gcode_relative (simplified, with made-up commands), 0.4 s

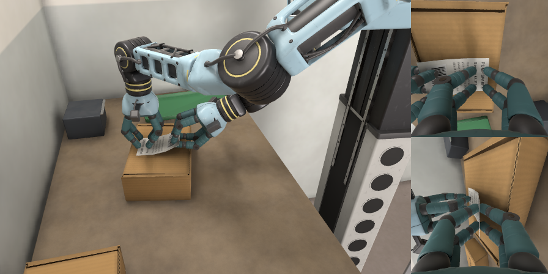R 412 11 104, 84 -5 -53, -53 3 -85, 0, tips 18 -7 130, 19 5 130, -19 6 130, -19 -6 130. L 495 8 102, 2 0 -100, 100 -6 2, 10, tips 18 14 131, 19 -13 131, -19 -13 131, -19 14 131. Base. Camera 393 693 554, -7 -83 -55, -100 8 -1

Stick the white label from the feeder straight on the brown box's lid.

T1 G91 G1 X-0.3 Y0.4 Z0.2
T1 M100 (thumb) 0.0 -6.2 2.9
T1 M100 (index) 0.0 9.7 5.5
T1 M100 (middle) 0.0 8.4 4.2
T1 M100 (ring) 0.0 -10.1 5.2
T2 G91 G1 X-1.2 Y0.2 Z-8.2 A0.0 B0.0 C0.0 S11.7
